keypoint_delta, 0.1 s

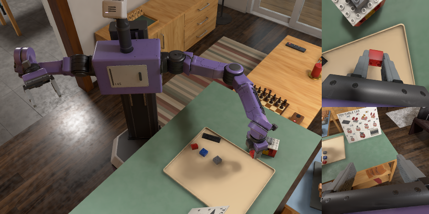R -508 835 815, 48 48 -73, -81 -7 -58, 94. L 378 1143 727, 10 99 3, 30 0 -95, 30. Camera 2033, -4 74 67, 100 5 0

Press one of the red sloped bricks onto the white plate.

R500500500 L536492520490500507513500484
